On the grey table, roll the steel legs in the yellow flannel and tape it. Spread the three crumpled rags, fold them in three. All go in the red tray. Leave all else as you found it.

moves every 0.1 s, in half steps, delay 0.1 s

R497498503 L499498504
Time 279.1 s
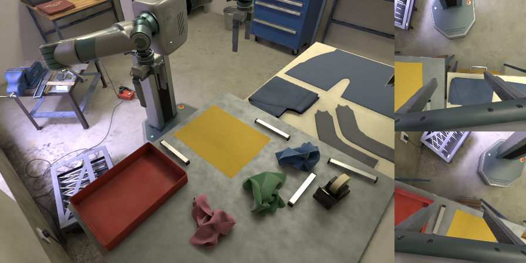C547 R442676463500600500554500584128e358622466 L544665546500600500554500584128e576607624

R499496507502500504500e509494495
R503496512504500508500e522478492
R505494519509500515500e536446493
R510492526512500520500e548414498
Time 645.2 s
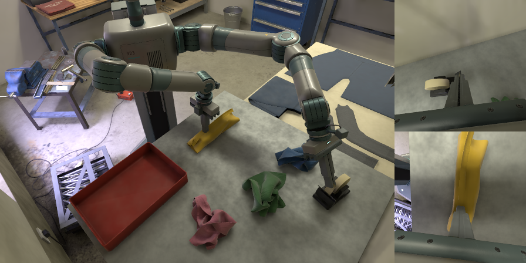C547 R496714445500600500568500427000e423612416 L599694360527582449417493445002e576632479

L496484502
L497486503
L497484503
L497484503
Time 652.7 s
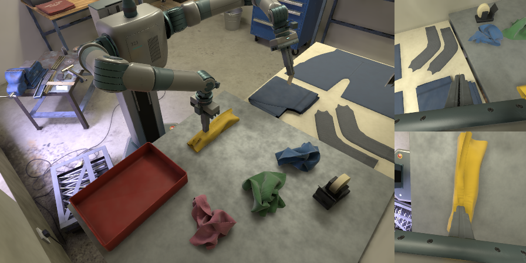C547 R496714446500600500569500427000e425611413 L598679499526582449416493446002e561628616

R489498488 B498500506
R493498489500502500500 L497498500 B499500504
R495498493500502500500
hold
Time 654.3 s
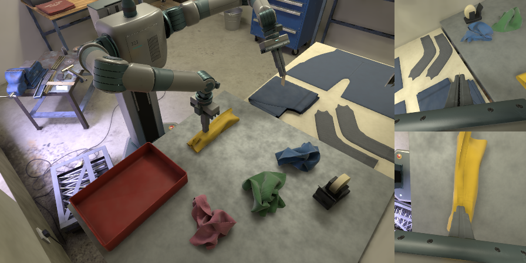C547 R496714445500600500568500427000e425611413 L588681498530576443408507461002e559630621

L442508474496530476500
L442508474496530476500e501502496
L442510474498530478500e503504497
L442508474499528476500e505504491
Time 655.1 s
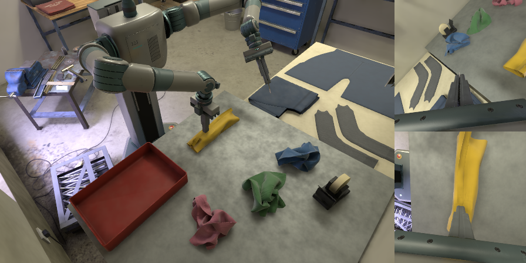C547 R496714445500600500568500427000e425611413 L570685490529566431406533492002e560633621

L440508475496528476500
L440508475496530476500
L440508475498530478500
L440508475499530476500
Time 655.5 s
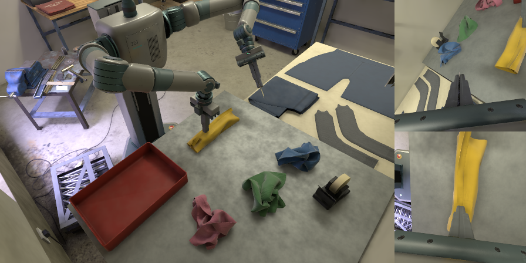C547 R496714445500600500568500427000e425611413 L560687486526561425411546506002e561635619

L439508474497528475500
L439508474497528475500e510508475
L437510473497528475500e511504470
L437510473499528476500e510506465
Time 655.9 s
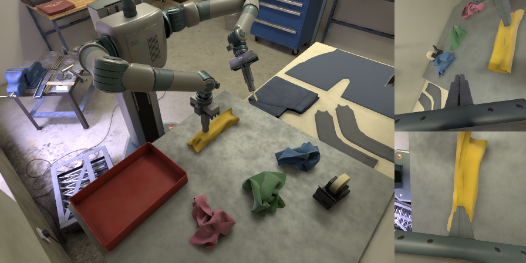C547 R496714445500600500568500427000e425611413 L550688482521556420421558520002e562637616

L434514470498528478500e511510460
L431516468498526480500
L428518465498524480500
L426520464498524480500
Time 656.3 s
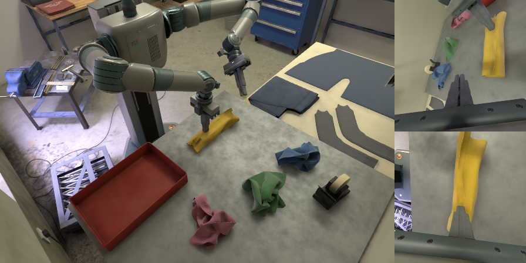C547 R496714445500600500568500427000e425611413 L540691477515553416433567530002e563638610

L426520464498524480500e512538440
Re503506500 L426522464498524480500e511554442
L425522463498522480500e508570439
L425522463498522480500e503578438
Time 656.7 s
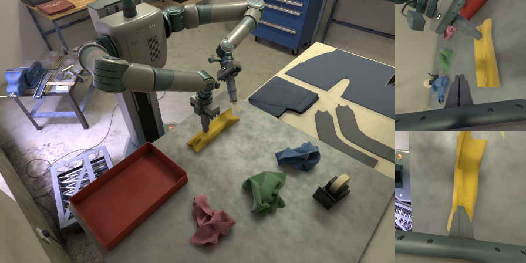C547 R496714445500600500568500427000e425611413 L528695471510550414445575538002e565644600

L428520462497520482500e499582440
L429520461497518485500e496584441
L431520458498514490500e491584434
L434522455e490570423
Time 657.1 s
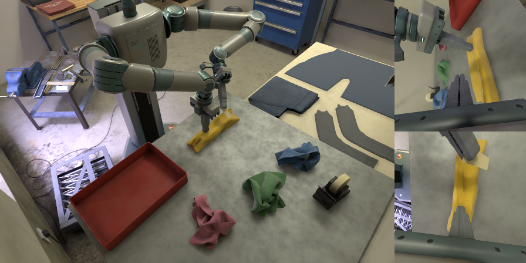C547 R496714445500600500568500427000e425611413 L515699464504548413459581542002e565660588

L442520454
L449516459
L459512467
L469508478
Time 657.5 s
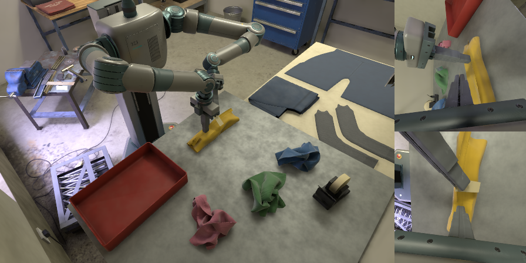C547 R496714445500600500568500427000e425611413 L507702457503548412459581543002e564667578

L482504488
hold
hold
hold
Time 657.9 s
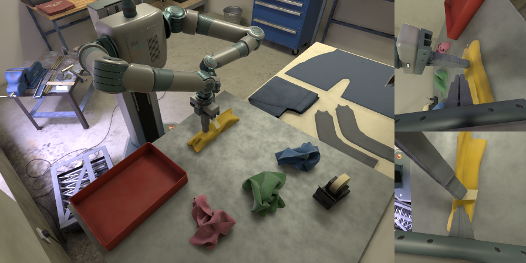C547 R496714445500600500568500427000e425611413 L504703455503548412459581543002e563670572

L497500500
L497502500
L498506499
L498510499e493522502
L498510499e492530507
L497510500e489536507
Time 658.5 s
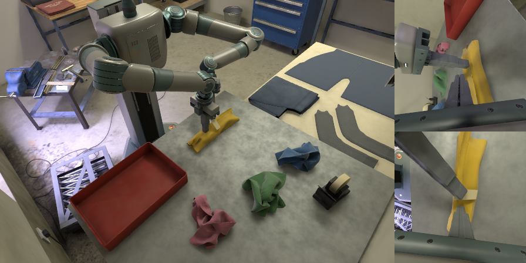C547 R496714445500600500568500427000e425611413 L504705455503548412459581543002e562672573

L499510502e491530508
L499510502e489530507
L497510503e489530507
L496508502e491530508
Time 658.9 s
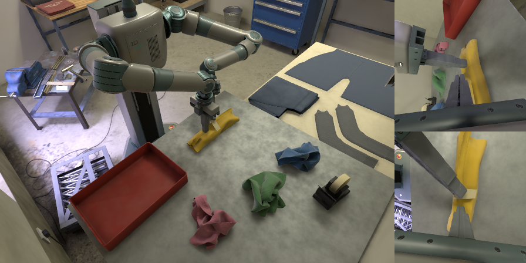C547 R496714445500600500568500427000e425611413 L504707455503548412459581543002e561677574

L495508503e491528505
L496506502e491528508
L495506503e489526504
L496506502e488526503
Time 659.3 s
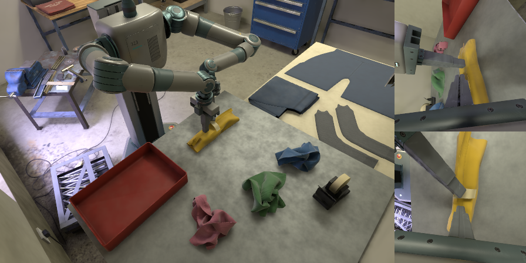C547 R496714445500600500568500427000e425611413 L504708455503548412459581543002e560681575

L496506502e489526504
L496504502
hold
hold
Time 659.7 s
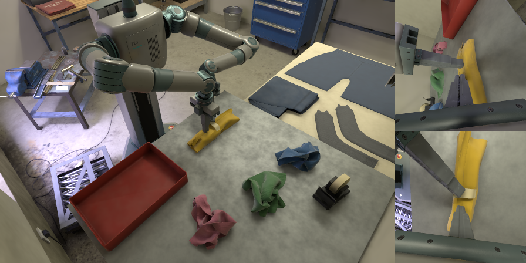C547 R496714445500600500568500427000e425611413 L503709455503548412459581543002e558685576

hold
R497492500
R498486499
R501478498
R505474497 L496498502
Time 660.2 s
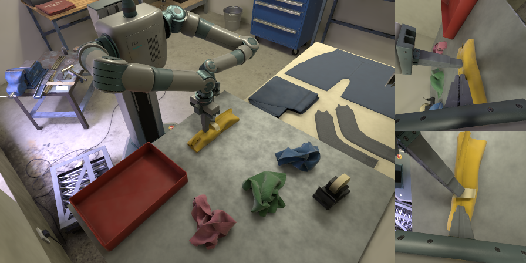C547 R496712445500600500568500427000e425611413 L503709455503548412459581543002e558686576

R512476497
R520482498
R527490498 L496500502
R530494498
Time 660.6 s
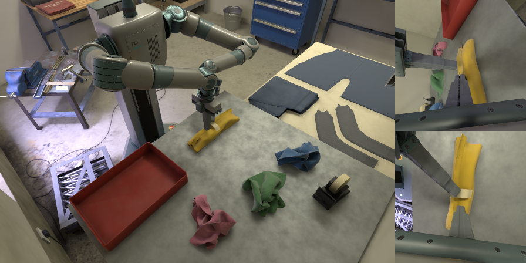C547 R498709445500600500568500427000e425609413 L503709455503548412459581543002e558686576

R529496503
R528496507 L496498502
R526496516 Le496506499
R522498520
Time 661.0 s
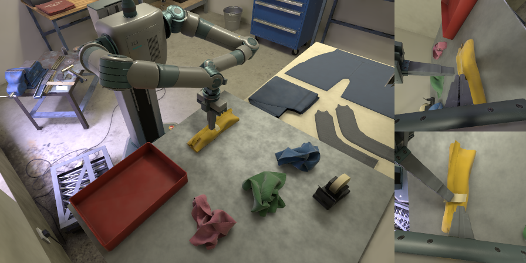C547 R504709445500600500568500427000e429610415 L503709456503548412459581543002e558686576

R520500523 L496498502
R517502524
R511506519 L496498502
R504512514
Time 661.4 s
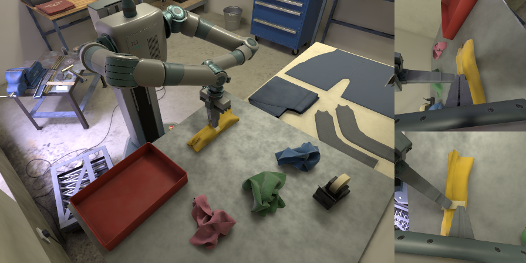C547 R507709448500600500568500427000e433611418 L503709456503548412459581543002e557687576

R499514507
R496512505
hold
R496502502
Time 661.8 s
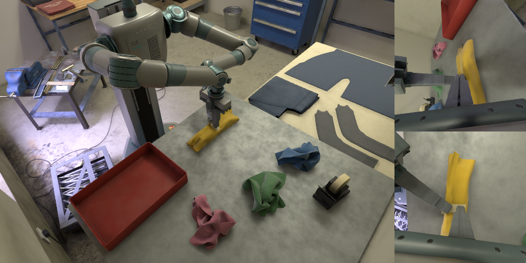C547 R508711450500600500568500427000e435612418 L503709456503548412459581543002e557687577

R497500500
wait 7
R496500499
R496506499
R497512500
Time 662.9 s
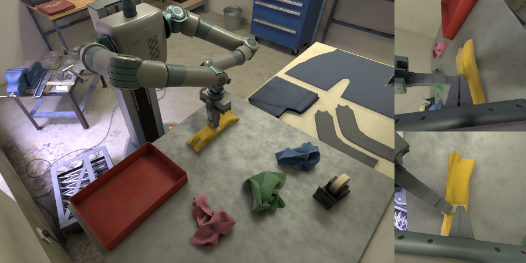C547 R508712450500600500568500427000e435612418 L503709456503548412459581543002e557687577

R497516500
R500516500
R498516499
R497514500
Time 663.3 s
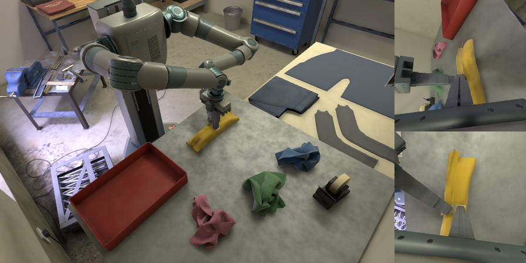C547 R508714450500600500568500427000e435614418 L503709456503548412459581543002e557687577

hold
R497510500
R497508500
L496496502
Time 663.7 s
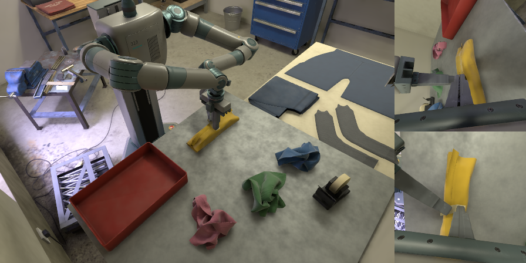C547 R508714450500600500568500427000e435614418 L503709456504548412459581543002e557687576

hold
R496506502
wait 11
L496496502500500500510
L496496502500500500508
hold
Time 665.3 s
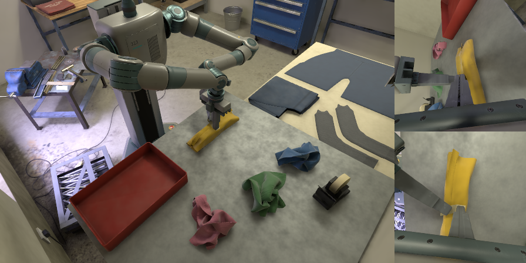C547 R508714450500600500568500427000e435614418 L503709456504548412459581543011e557687576

L496496502
hold
hold
hold
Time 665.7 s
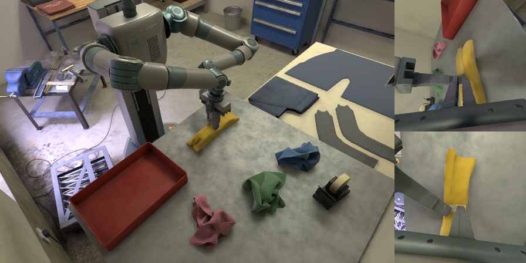C547 R508714450500600500568500427000e435614418 L502709456504548412459581543009e557687576

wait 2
L497498503
L497498507e497508507
L496498512e496512512
L497498513498500499505
L497498513
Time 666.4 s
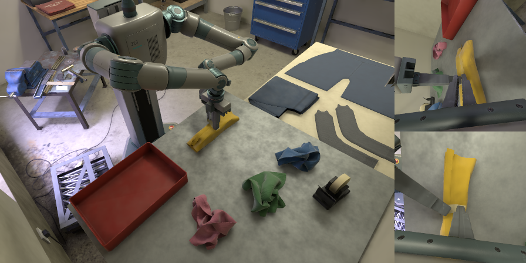C547 R508714450501600500568500427000e435614418 L502709457504548412459581543009e557688578

L496498512
L496498512
L496496512
L496496512e498504509
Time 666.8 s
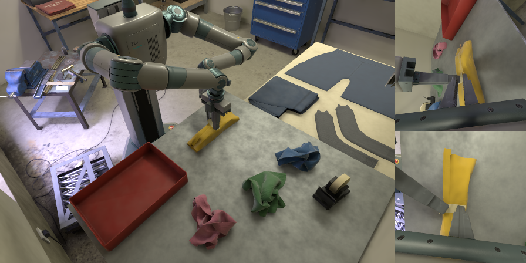C547 R508714450501600500568500427000e435614418 L502709459504548412460581542014e557689579

L496496512e498504509
L495496509e498504506
Le499500504
hold
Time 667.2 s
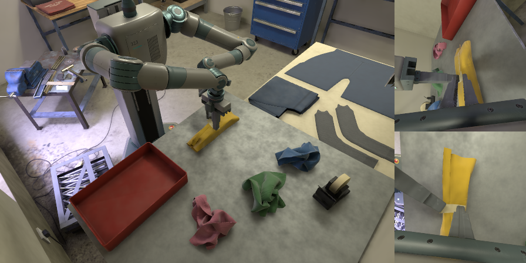C547 R508714450501600500568500427000e435614418 L502708461504547412460581542014e557689581

hold
hold
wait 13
L509496508
L520492516
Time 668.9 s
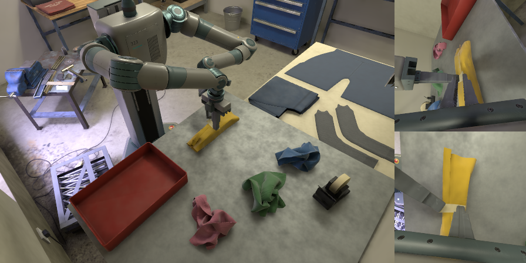C547 R508714450501600500568500427000e435614418 L502708461504548412460581542014e556689581

L539486528
L551480536503500500500
L561476536507498501500
L566472533513496503503
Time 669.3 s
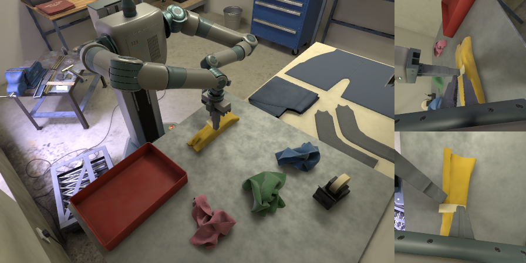C547 R508714450501600500568500427000e435614418 L507707465504548412460581542014e558685588

L568470527520492503500
L571468521523490503500
L570468518526490503500
L570468518526490503500e519422505
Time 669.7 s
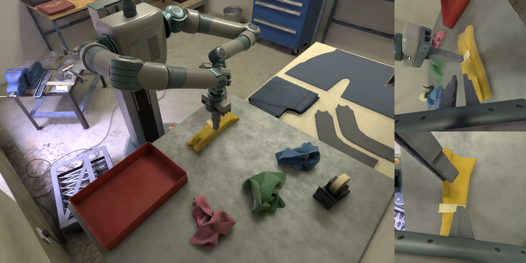C547 R508714450501600500568500427000e435614418 L519702470506556417457576548017e562674595

L569468519527490504500e516424500
L566470520527490504503e512428494
L560476518529488505500
L557480518532486505503
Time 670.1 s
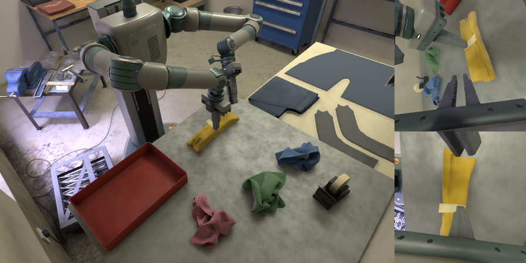C547 R508714450501600500568500427000e435614418 L531697473509568427452567557018e565661595

L552484519535486505500
L551484520536486506500
L548484520536486506500
L548484520536486506500
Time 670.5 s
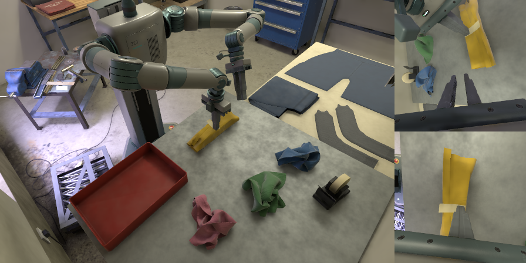C547 R508714450501600500568500427000e435614418 L540695475512581442446554564021e566652591

L548484520536486506500
L549482522535486505503
L548482520535486505500
L547482522536486503500
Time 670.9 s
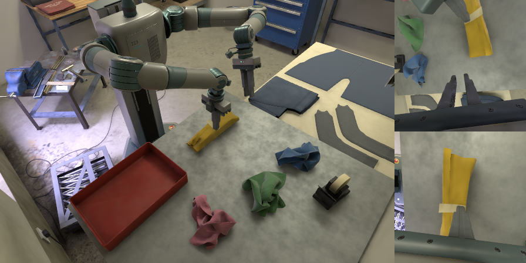C547 R508714450501600500568500427000e435614418 L550692479513592463438536570024e567644583

L543482519533488503500
L537484517530488504500
L530486514523490503500
L521490512517492501500
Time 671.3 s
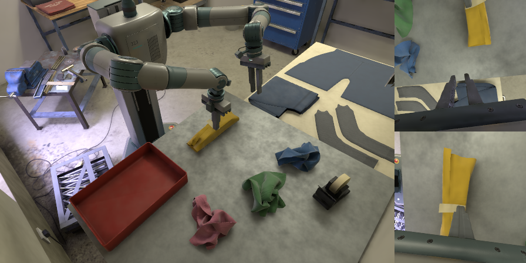C547 R508714450501600500568500427000e435614418 L557690482512597480433523571024e566640577

L512494507510496500500
L505496504
hold
hold
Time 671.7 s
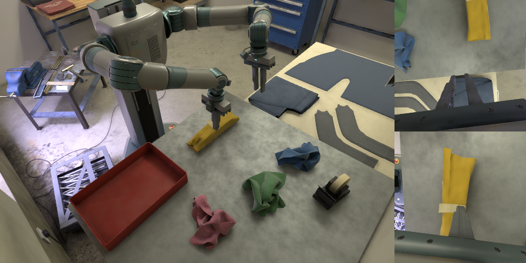C547 R508714450501600500568500427000e435614418 L560689483512599488430517570024e566639574

hold
R497500500
R494498501
R494494501
R493488502
R492486504
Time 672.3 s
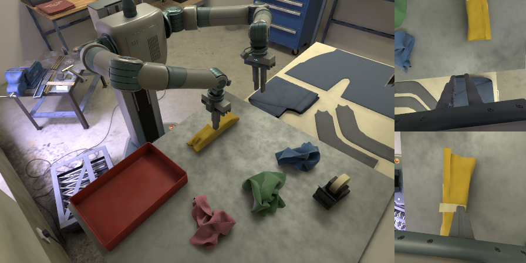C547 R508714450500600500568500427000e435614418 L560689483512599488431517570024e566639574

R488488508
R486492512
R484494513
R484494513
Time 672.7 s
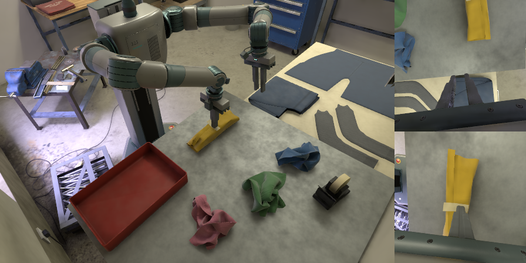C547 R506712451500600500568500427000e434612418 L560689483512599488431517570024e566638574

R483496515
R487500513
R491504508
R493508505
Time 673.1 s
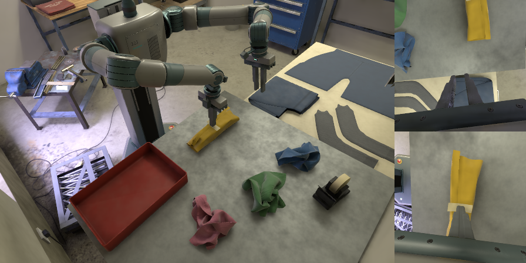C547 R504712453500600500568500427000e434611418 L560689483512599488431517570024e566639574

hold
R496504502
hold
R497500500
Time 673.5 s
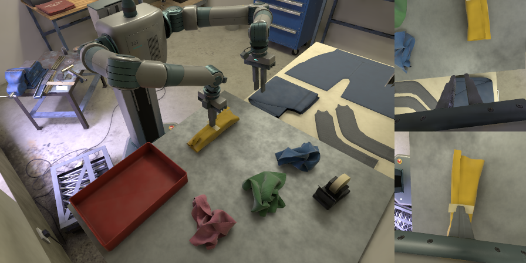C547 R504713454500600500568500427000e434612418 L560689483512599488430517570024e566639574

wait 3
R497504500
R497510500
R497514500
R497516500
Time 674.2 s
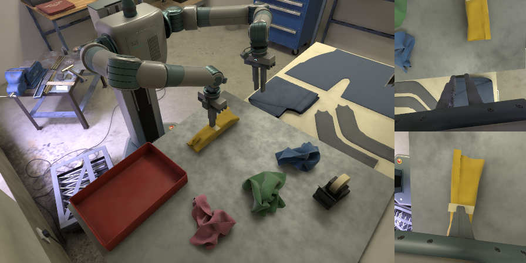C547 R504714454500600500568500427000e434613418 L560689483512599488431517570024e566639574

R496514499
R496510499
hold
R496508499
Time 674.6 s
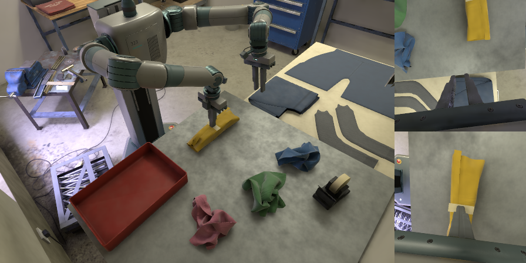C547 R504714454501600500568500427000e434613418 L560689484512599488431517570024e566639574

hold
R494506498
hold
hold
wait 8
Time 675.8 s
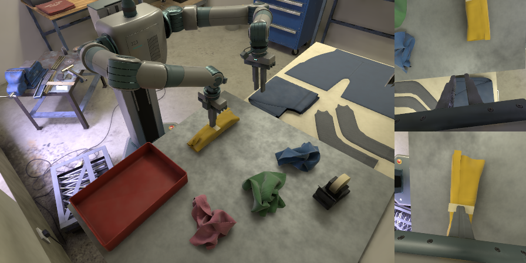C547 R504714454500600500568500427000e434613417 L560689483512599488431517570024e566639574

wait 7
R496500499
hold
R496496499
R496490499500500500514
R497486497
R500484497500498500540
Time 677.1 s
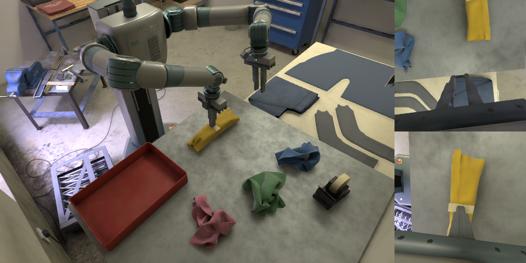C547 R504713453500600500568500427011e434613417 L560689483512599488431517570024e566639574

R503486497499498502529
R504490495499500502516
R502492494
R502494494
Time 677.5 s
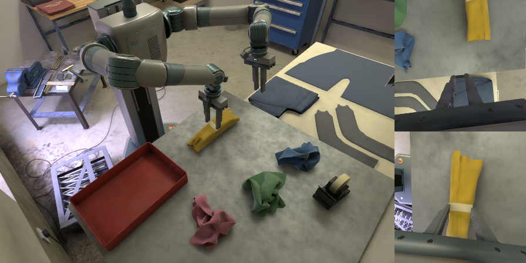C547 R505711453499600500569500427056e434612418 L560689483512599488431517570024e566639574

hold
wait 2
R497500500
R497502500
R497504500
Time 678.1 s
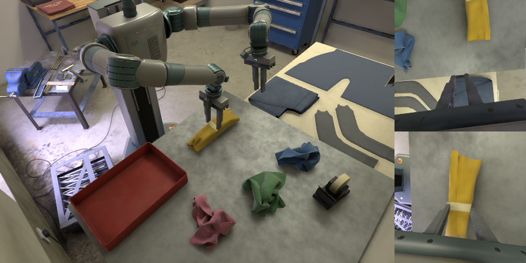C547 R505711452499600500568500427056e434612418 L560689483512599488431517570024e566639574

R497506500
R497510500
R497512500
R497512500500498497500
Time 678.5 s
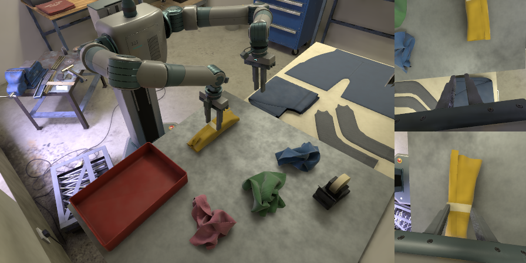C547 R505712452499600500568500427056e434612418 L560689483512599488431517570024e566639574

R497512500
R497512500
R497512500
R497514500
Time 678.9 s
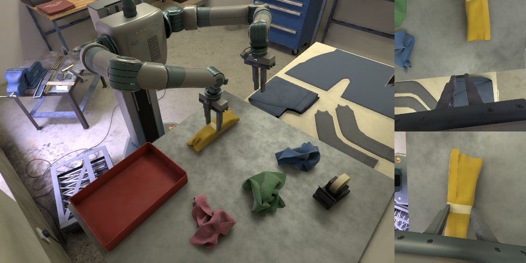C547 R505714452500600500569499428056e434614417 L560689483512599488431517570024e566639574

R497518500
R497498500
hold
hold
